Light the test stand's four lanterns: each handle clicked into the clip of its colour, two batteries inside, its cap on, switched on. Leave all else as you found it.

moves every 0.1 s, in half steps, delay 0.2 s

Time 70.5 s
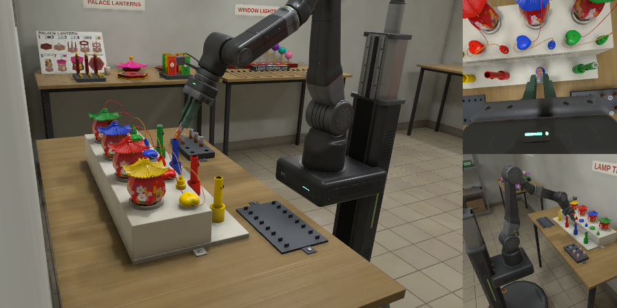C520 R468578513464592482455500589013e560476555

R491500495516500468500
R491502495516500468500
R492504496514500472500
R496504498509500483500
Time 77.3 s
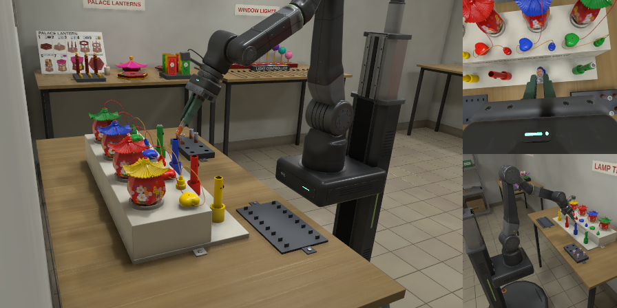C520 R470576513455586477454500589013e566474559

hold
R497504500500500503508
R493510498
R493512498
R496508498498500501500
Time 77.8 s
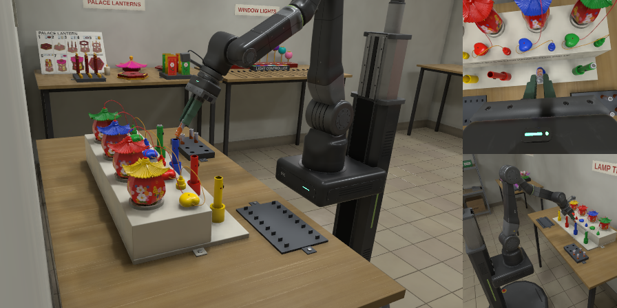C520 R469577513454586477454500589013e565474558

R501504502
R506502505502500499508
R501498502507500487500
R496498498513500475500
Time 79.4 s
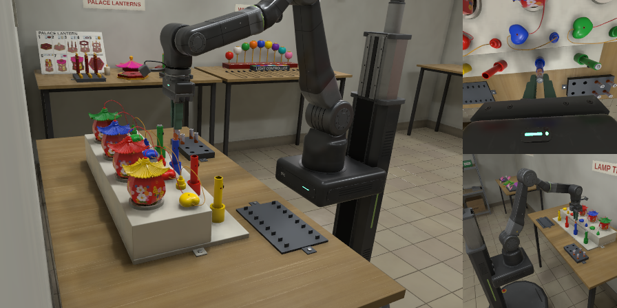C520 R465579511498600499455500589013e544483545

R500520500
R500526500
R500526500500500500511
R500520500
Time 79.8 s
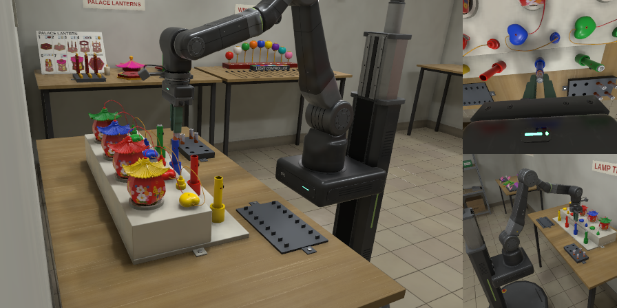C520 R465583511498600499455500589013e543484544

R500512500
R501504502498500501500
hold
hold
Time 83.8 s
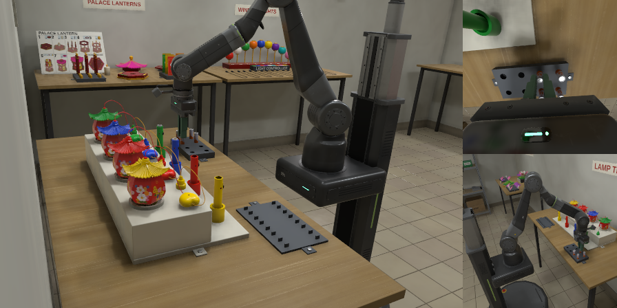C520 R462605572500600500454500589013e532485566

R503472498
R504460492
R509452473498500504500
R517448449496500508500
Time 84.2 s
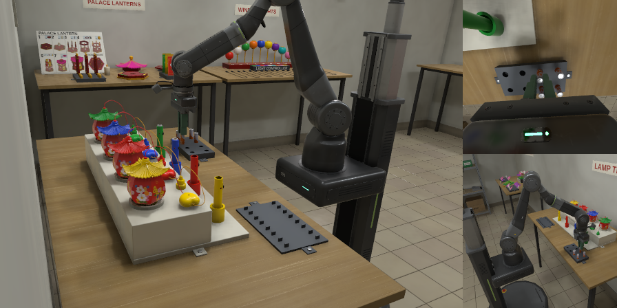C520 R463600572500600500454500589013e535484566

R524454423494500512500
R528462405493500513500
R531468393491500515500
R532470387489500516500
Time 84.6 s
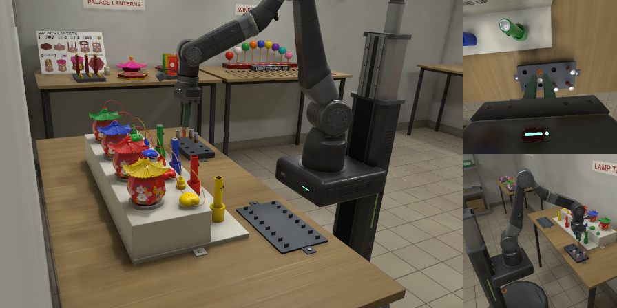C520 R467590556491600496455499589013e548479562

R533472386491500517500
R533472386491500517500
R533470386488500517500
R532470387488500517500
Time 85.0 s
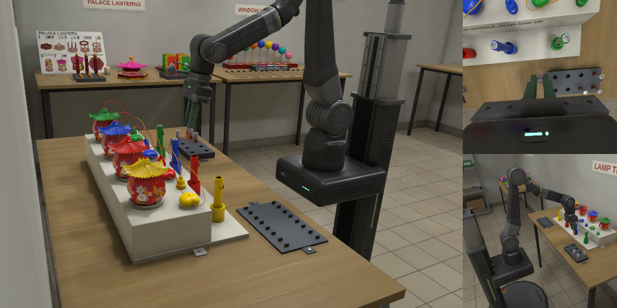C520 R473584531479597490455499589013e559476559

R532472387491500517500
R532472387491498517500
R532472387491498517500
R530472391489500516500
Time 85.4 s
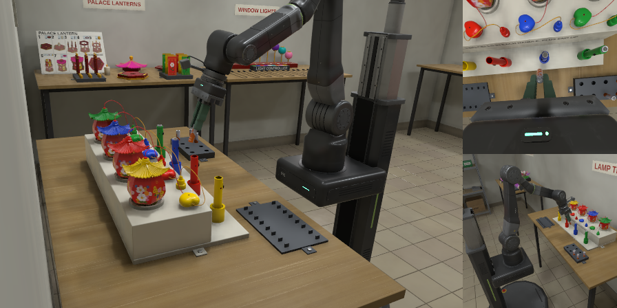C520 R480578507467593484455499589013e566474556

R527480404491500515500
R523490425491500512500
R513502452493500508500
R506508475
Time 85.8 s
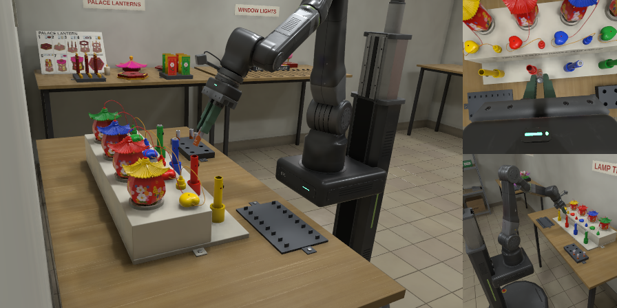C520 R485574486457588479455500589013e569475551

R503508490
R502506499
hold
hold
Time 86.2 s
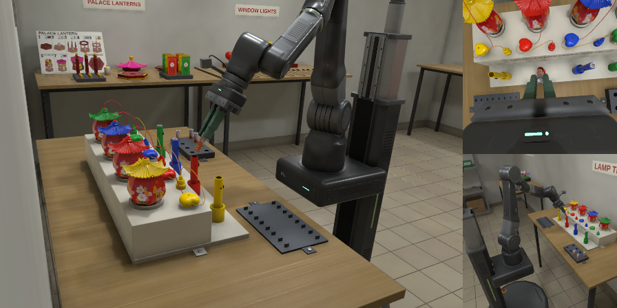C520 R486575482456587477455500589013e568475549

R500500503
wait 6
R498504501500500503508
R494510499
R493510498
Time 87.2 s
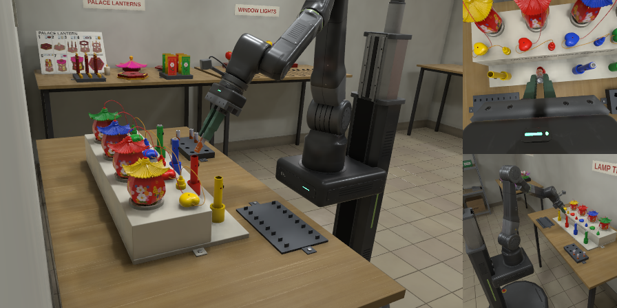C520 R486576482455587477455500589013e568476549

R494508499
R502504503
R505500506502500499508
R500498503507500490500
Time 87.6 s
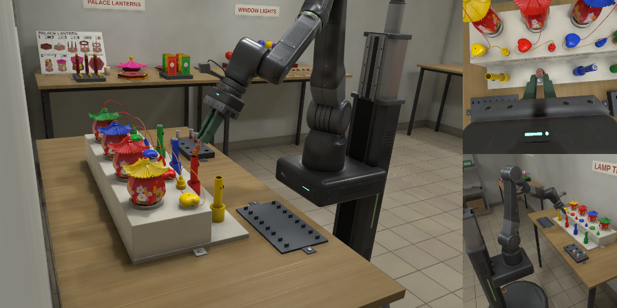C520 R485578482455586477455500589013e567476547

R494498499515500476500
R492498496517500469500
R492500496516500468500
R492500496516500468500
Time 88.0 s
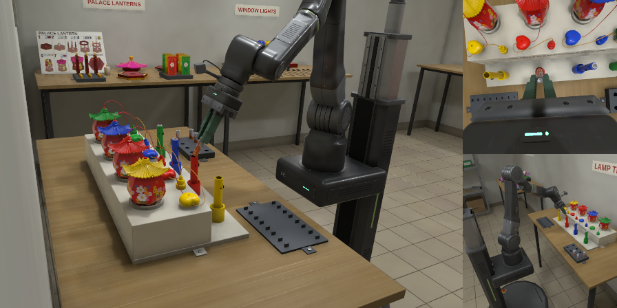C520 R484578482465592483455499589013e563478544

R491500495517500469500
R491502495517500469500
R492504496514500472500
R494502499508500484500
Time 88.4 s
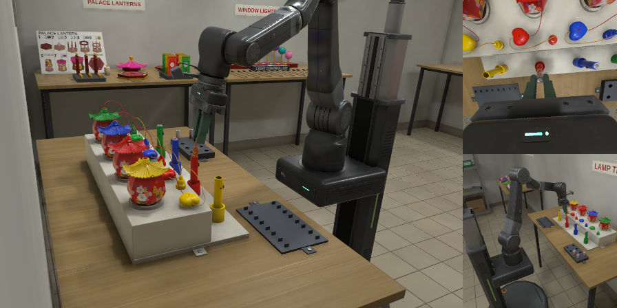C520 R482578480488599495454499589013e553483535

R498500501504500495500
hold
hold
R501510502
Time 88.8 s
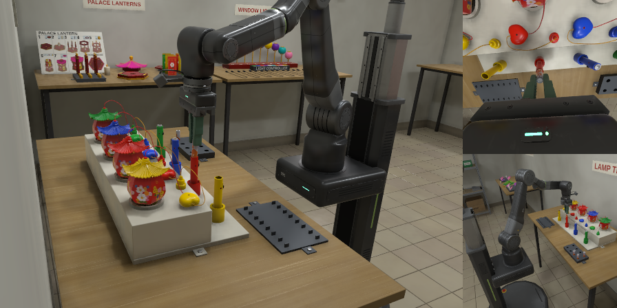C520 R481579480499600500454499589013e549486532

R498520501
R498526501
R498528501498500501511
R501520502
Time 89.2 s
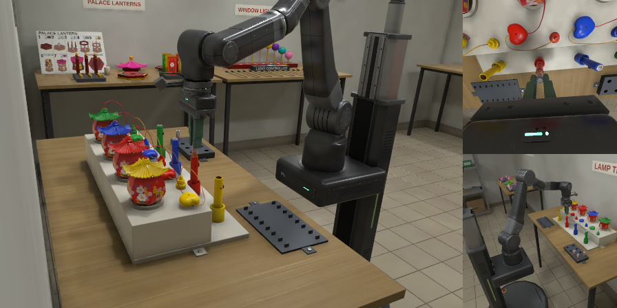C520 R481582480499600501454499589013e548487531

R501510502
R501504502500500500500
hold
hold
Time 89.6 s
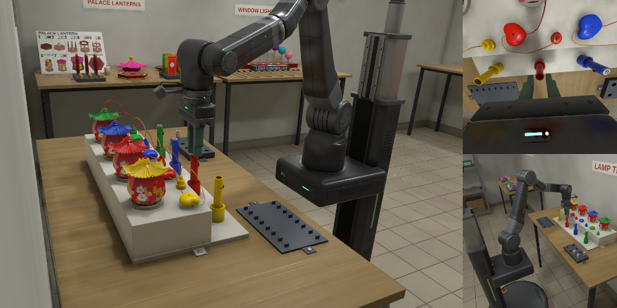C520 R481586480499600500454499589024e548487530

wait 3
R501492504
R500484510
R498480530
R496484554
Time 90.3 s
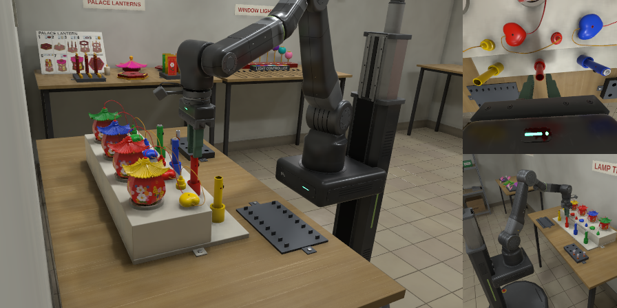C520 R481585480499600500454499589024e548487531

R495494582
R493502606
R491508620
R489510624
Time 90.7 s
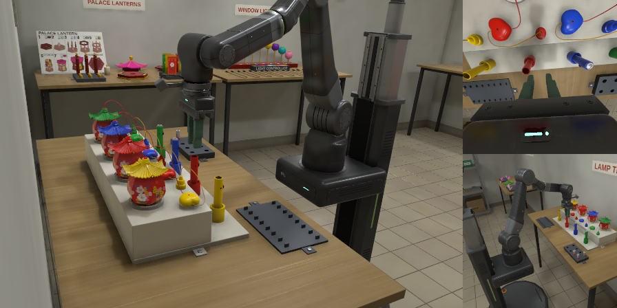C520 R480583494499600500454499589024e550483540

R491512626
R491514626502500499500
R491514626
R489514624
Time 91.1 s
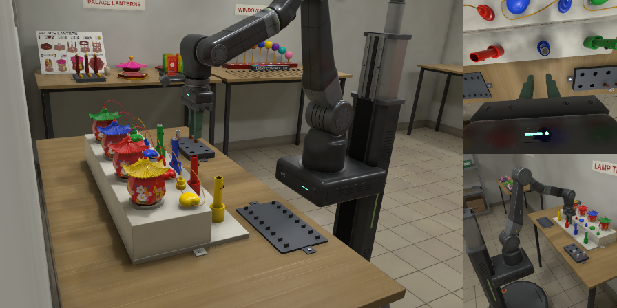C520 R478586521499600500454500589024e552479552

R492512624
R489512624
R489514624
R490516621
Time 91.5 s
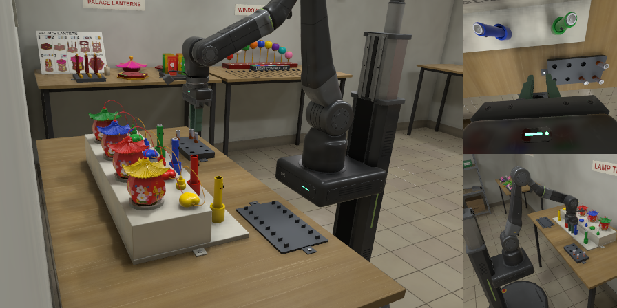C520 R476589548500600500454500589024e551478561

R493518606
R493518586502500499500
R495520556
R499520531
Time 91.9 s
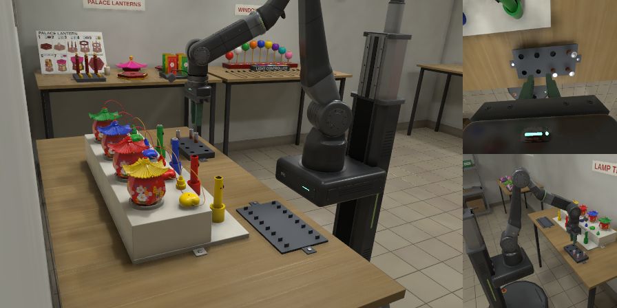C520 R474593572500600500454500589024e547478568

R500516513
R500510503
R502504499
hold
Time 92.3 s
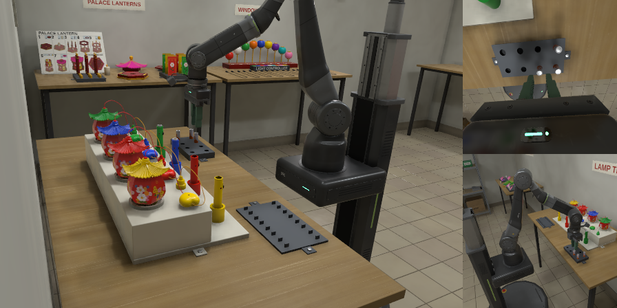C520 R473597578500600500454500589024e544480569

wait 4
R502498499
hold
hold
R502514499
R503528498
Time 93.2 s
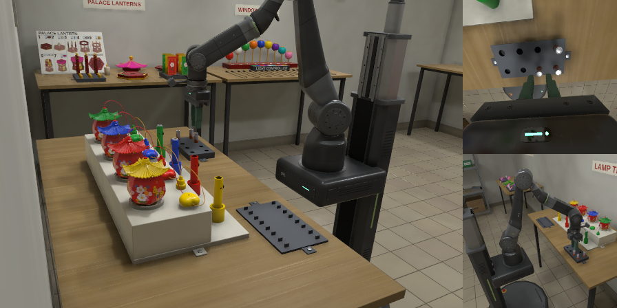C520 R474597578500600500454500589024e544480569

R502532499
R503528500498500501476
R503518500
R503508500500500500500
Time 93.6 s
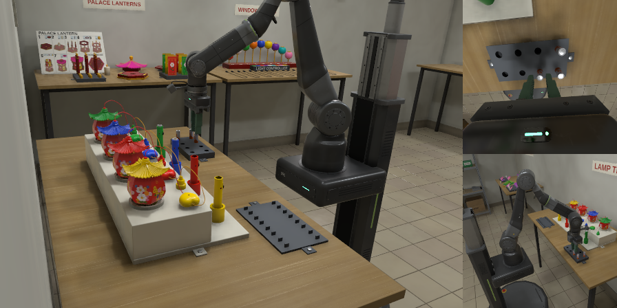C520 R474604578500600500454500589024e540481568

hold
hold
hold
hold
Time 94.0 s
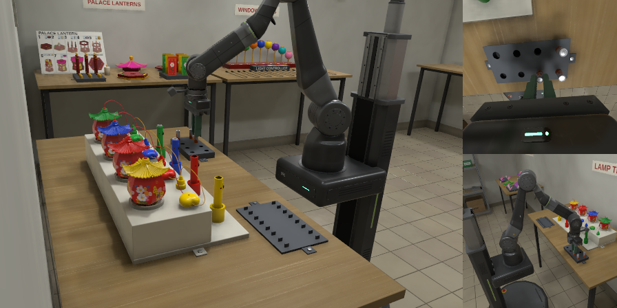C520 R474605578500600500454500589013e540482568

hold
R502494499
R502486499
R502472496
R503458490500500503500
R506450468496500505500
R510448444495500506500
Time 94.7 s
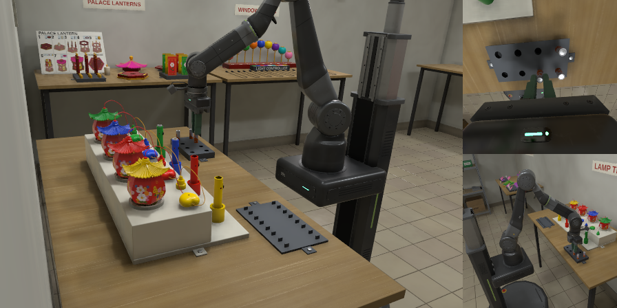C520 R474601578500600500454500589013e544480568

R513454419494500512500
R518462398494500515500
R518468385491500515500
R517472381489500516500
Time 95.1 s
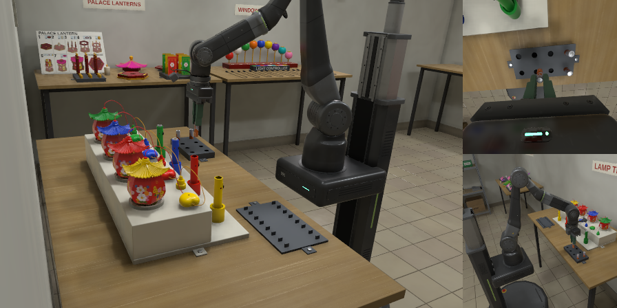C520 R475592567494600497454500589013e552477566

R519474380489500519500
R520472381491500517500
R519472380489500516500
R519472380489500516500
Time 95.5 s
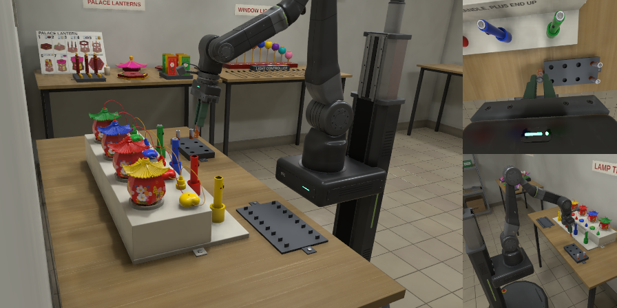C520 R478585541482598492455499589013e563474562

R519472380489498519500
R519472380489498519500
R517472381489500516500
R517474384489500516500
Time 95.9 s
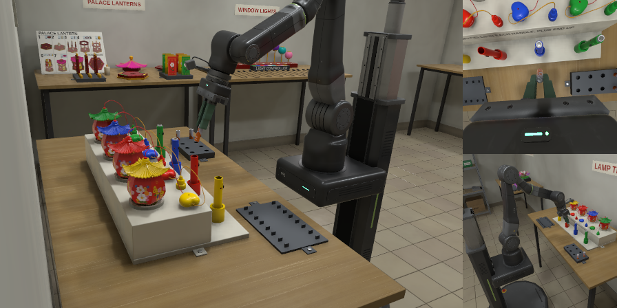C520 R483579512468593484454499589013e569474558

R515480398491500515500
R512490417493500510500
R507500447495500509500
R505508471
